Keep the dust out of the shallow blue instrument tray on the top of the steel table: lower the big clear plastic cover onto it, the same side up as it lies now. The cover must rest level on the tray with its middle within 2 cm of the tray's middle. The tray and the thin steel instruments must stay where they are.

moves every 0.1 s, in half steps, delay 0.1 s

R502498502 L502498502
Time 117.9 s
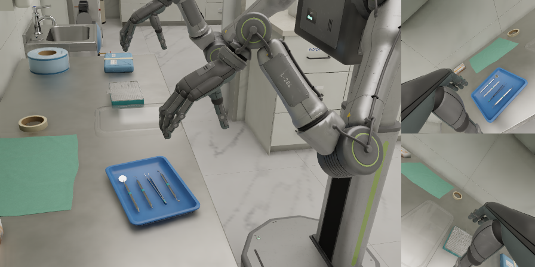C528 R454608617500600500402500478114t518487647i525624648m505625649r485625645l467623622e519620657 L501609466500600500598500522114t518513647i525376648m505376649r485375645l467377622e584612446

Rm500498500
Ri497500500m500477498r500488501l500497501
Ri495500500m500448482r500451492l502474508
Ri494500499m502437454r502431465l507437495
Rm503456450r503444437l509430461
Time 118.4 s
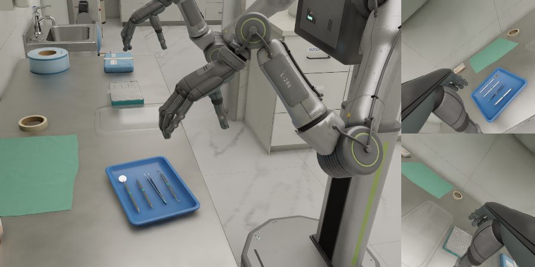C528 R454608617500600500402500478104t518487647i522624648m504595644r485603645l467614626e519620657 L501609466500600500598500522114t518513647i525376648m505376649r485375645l467377622e584612446

Ri498502499m502483466r503476446l506457446
Rl501490459
Rm500499493l500501485
Rm500500495l500502495
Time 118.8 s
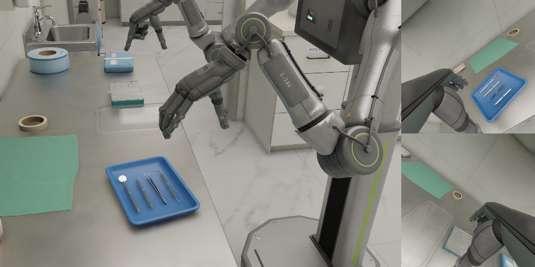C528 R454608617500600500402500478081t518487647i518620649m507552594r488548580l475545577e519620657 L501609466500600500598500522114t518513647i525376648m505376649r485375645l467377622e584612446

R502504502l501500498 L504502503
R504518503l501500498e500518498 L504516503e497520504
R504536503l500500498e500538498 L502536502e497540506
R502552502e502552498 L502552500e497554506
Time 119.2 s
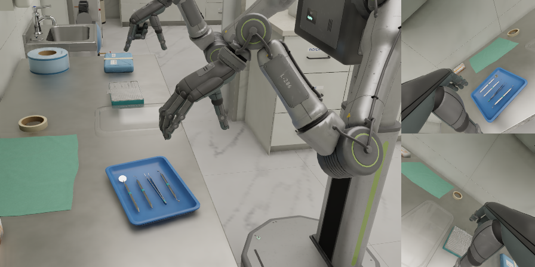C528 R454610617500600500402500478081t518487647i518621649m507552589r488548579l475546572e520623657 L501611466500600500598500522114t518513647i525376648m505376649r485375645l467377622e585615447

R500558500l500500499e505556497 L500558500e499558508
R502556500e505554497 L502554500e499556506
R504546503e498548498 L504544503e495550503
R504528503e490536500 L504526503e490536499
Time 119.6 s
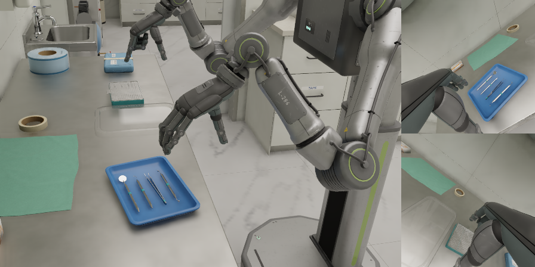C528 R454620617500600500402500478081t518487647i518621649m507552589r488548579l474546571e520631657 L501620466500600500598500522114t518513647i525376648m505376649r485375645l467377622e585622447

hold
hold
hold
hold
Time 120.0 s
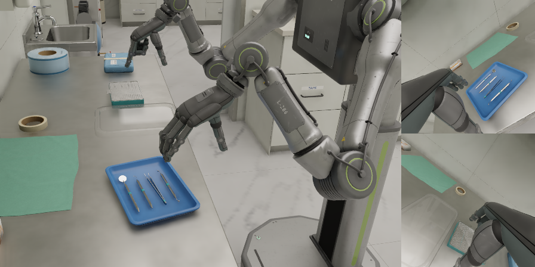C528 R454623617500600500402500478081t518487647i518621649m507552589r488548579l474546571e519635657 L501623466500600500598500522114t518513647i525376648m505376649r485375645l467377622e584626446

hold
hold
hold
hold
R491512495500506500500
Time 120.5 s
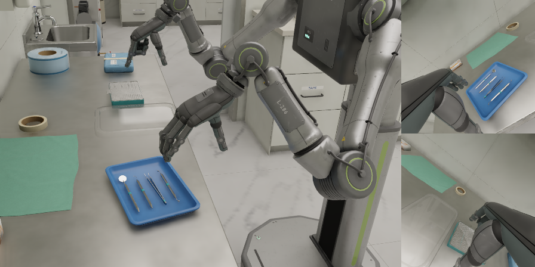C528 R454623617500600500402500478081t518487647i518621649m507552589r488548579l474546571e519635657 L501624466500600500598500522114t518513647i525376648m505376649r485375645l467377622e584627446

R478528487500514500500
R459550474500524500500
R447566464500532502500
R440576458500536502500
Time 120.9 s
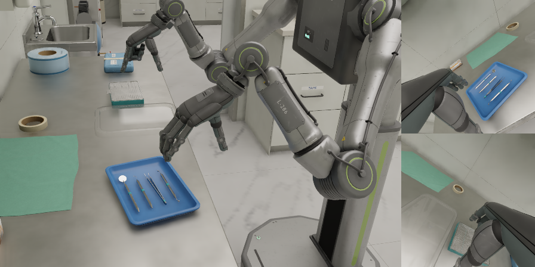C528 R449629614501600500401501488081t518487647i518621649m507552589r488548579l474546571e521637652 L501623466500600500598500522114t518513647i525376648m505376649r485375645l467377622e584627446

R440582457500538502500
R442584459500536502500
R447584464502532502500
R458572471501526504500
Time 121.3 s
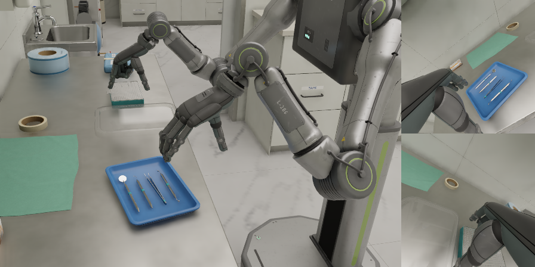C528 R437644606501600499401501511081t518487647i518621649m507552589r488548579l474546571e525639638 L501624466500600500598500522114t518513647i525376648m505376649r485375645l467377622e584627446

R472554482499518504500
R487532492499510504500
hold
hold
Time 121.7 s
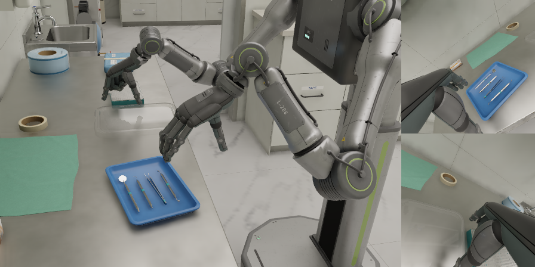C528 R432654603500600500402500521081t518487647i518621649m507552589r488548579l474546571e526640631 L501624466500600500598500522114t518513647i525376648m505376649r485375645l467377622e584627446

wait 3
L502498502
R501496504
hold
hold
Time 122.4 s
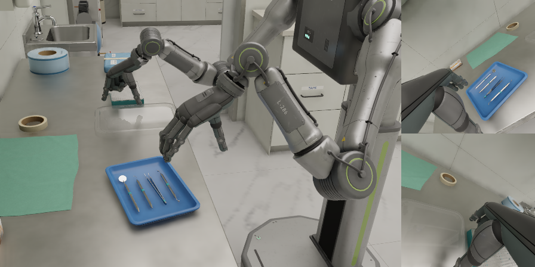C528 R432654603500600500402500521081t518487647i518621649m507552589r488548579l474546571e527640631 L501624466500600500598500522114t518513647i525376648m505376649r485375645l467377622e584627446

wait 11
R502510502
R504524501
R506532499
R509530497
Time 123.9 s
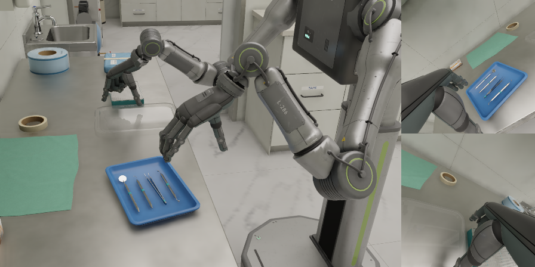C528 R432655603500600500402500521081t518487647i518621649m507552589r488548579l474546571e527641631 L501624466500600500598500522114t518513647i525376648m505376649r485375645l467377622e584627446

R511524496
R513520494
R509520491500496500500
R502518484500490500500
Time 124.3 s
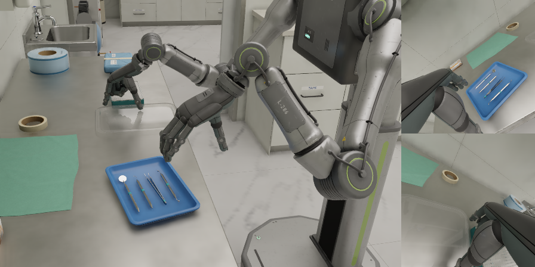C528 R433658602500600500402500521081t516487647i518621649m507552589r488548579l474546571e529642630 L501624466500600500598500522114t518513647i525376648m505376649r485375645l467377622e584627446

R496518471498478502500t504500500
R492516458497470504500
R491514452495464505500t507503502i501504499
R492512448495462505500t506506503
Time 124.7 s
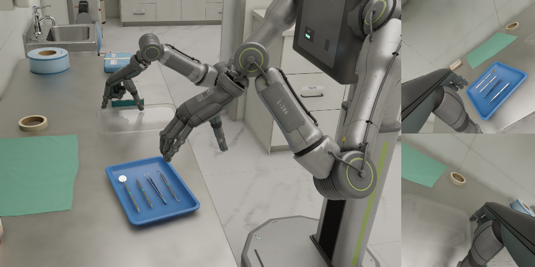C528 R433659597502600499401502510086t515482645i517621649m507552589r488548579l474546571e528641630 L501624466500600500598500522114t518513647i525376648m505376649r485375645l467377622e584627446

R494510448495462505500t506509504i501504499
R496510449495462505500t504512504
R500510449493462505500t503513505
R504510450493462505500t501514505
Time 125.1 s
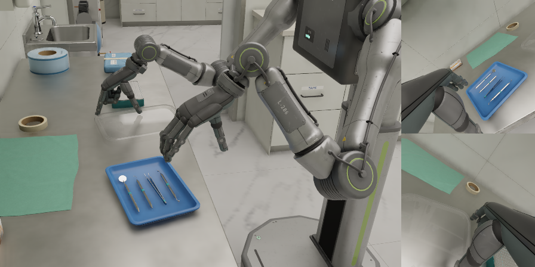C528 R431659588503600497401503487091t520480644i517625647m507552589r488548579l474546571e526638629 L501624466500600500598500522114t518513647i525376648m505376649r485375645l467377622e584627446

R504510458493468505500t500515505i502500500
R507510469495474505500t498516505
R505510483t496516505
Rt495517505i503498501
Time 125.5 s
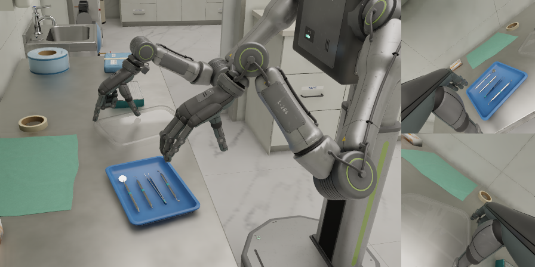C528 R432659580505600495405503468089t523482645i517626647m507552589r488548579l474546571e524636628 L501624466500600500598500522114t518513647i525376648m505376649r485375645l467377622e584627446

Rt494518505
Rt493518505i503497502
Rt492518505i502496502
Rt492519504
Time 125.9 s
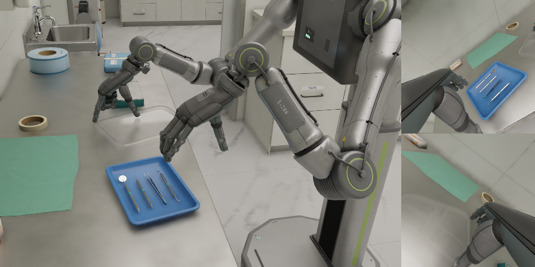C528 R432659578505600495406503466088t522484646i518627646m507552589r488548579l474546571e523636627 L501624466500600500598500522114t518513647i525376648m505376649r485375645l467377622e584627446

R502512502t492519504i503494502
R502514502497496506500t492519504
R504514499500494500500t492519503i502494502
R509512491501490496500t492519504i502493503
